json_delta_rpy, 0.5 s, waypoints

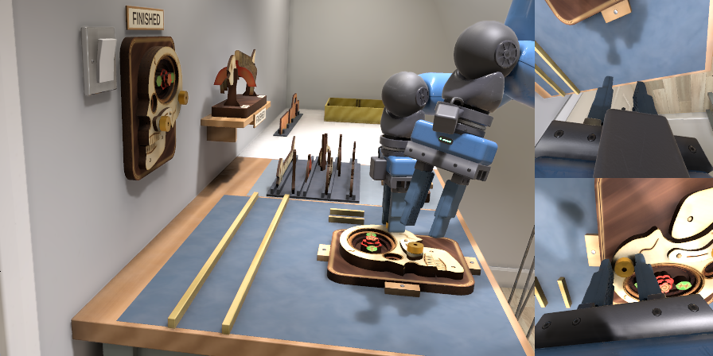R 384 105 48, 0 0 -100, -22 98 0, 32. L 364 363 135, 25 12 -96, -83 53 -15, 31. Camera 454 1082 371, 15 -95 -25, -99 -17 3

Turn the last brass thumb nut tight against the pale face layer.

{"right": {"position": {"x": -0.7, "y": 0.2, "z": -0.4}, "rotation": {"roll": 0.1, "pitch": 0.0, "yaw": 63.2}}, "left": {"position": {"x": 0.0, "y": 0.0, "z": 0.2}}}
